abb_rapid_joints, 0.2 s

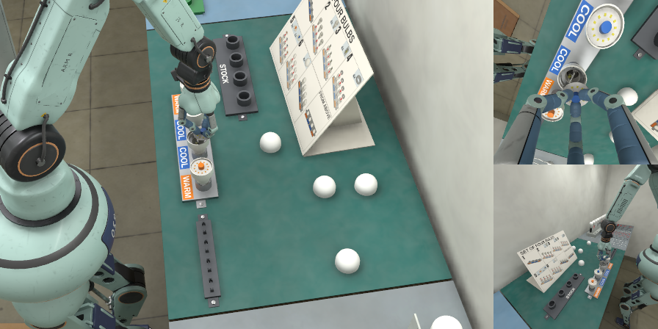R joints -31 27 126 -8 22 37, 324 203 123, 0 -1 -100, 100 2 0, 10, tips 0 -13 146, 12 7 146, -12 6 146. Torso joints 311. Base. Camera 308 -819 1265, 7 62 -78, 99 -14 -2
MoveAbsJ [-31.4,27.0,126.4,-7.8,22.5,37.4], vmax, fine, tool0;
g_MoveTo 10.4;
Set_thumb [0.0,-12.8,146.4];
Set_index [11.8,6.9,146.1];
Set_middle [-11.5,6.4,145.9];
Set_torso [311.0];
Set_base [0.0,0.0,0.0];

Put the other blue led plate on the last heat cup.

MoveAbsJ [-33.4,27.9,127.6,-7.7,20.6,39.5], vmax, fine, tool0;
g_MoveTo 0.0;
Set_thumb [0.0,-8.3,143.8];
Set_index [5.8,3.3,142.6];
Set_middle [-5.9,3.0,142.7];
